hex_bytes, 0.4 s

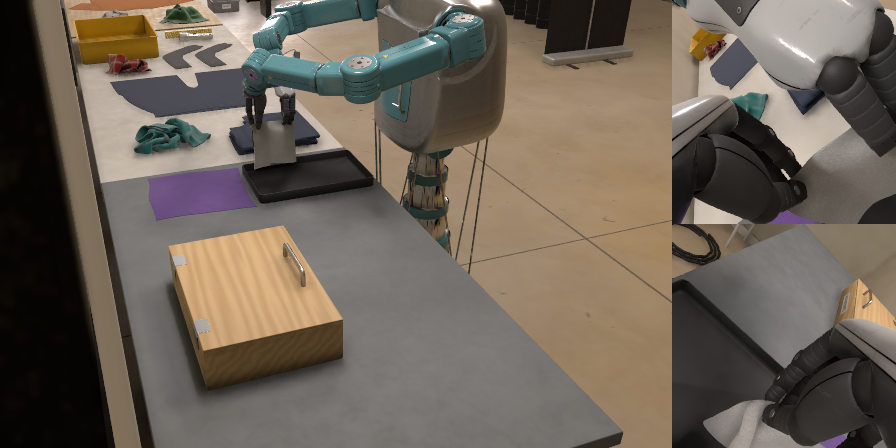R -139 723 1912, 0 100 -1, 35 -1 -94, 0, tips 15 41 123, 21 56 125, 4 55 124. L -219 724 1880, 0 100 1, 36 1 -93, 0, tips 16 -40 123, 22 -56 125, 4 -55 124. Base. Camera 1736, 0 48 87, 100 0 0

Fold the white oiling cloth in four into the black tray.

800800800800800800FFF800800800800800800800800800800800800800800800FFF8008008008008008008008008008007FC800
